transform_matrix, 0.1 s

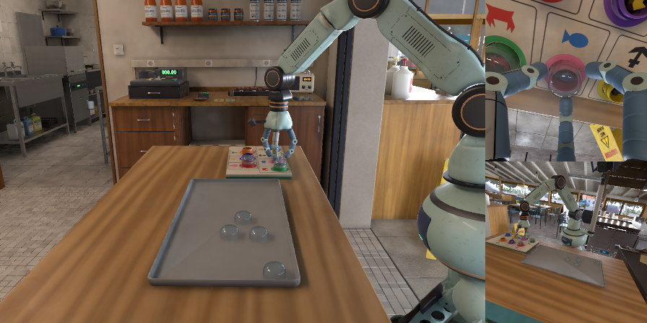R 513 -157 44, 1 0 -100, 13 -99 0, 49, tips 0 -32 147, 28 16 146, -28 16 147. Base. Camera 177 991 389, 36 -89 -30, -93 -37 -1
matrix: 0.991 0.130 0.007 0.513 0.130 -0.991 -0.003 -0.157 0.007 0.004 -1.000 0.044; gripper: 0.049; thumb: 0.000 -0.032 0.147; index: 0.028 0.016 0.146; middle: -0.028 0.016 0.147
base: 0.000 0.000 0.000

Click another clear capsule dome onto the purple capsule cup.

matrix: 0.991 0.130 0.007 0.513 0.130 -0.991 -0.003 -0.157 0.007 0.004 -1.000 0.046; gripper: 0.050; thumb: 0.000 -0.033 0.147; middle: -0.028 0.016 0.146
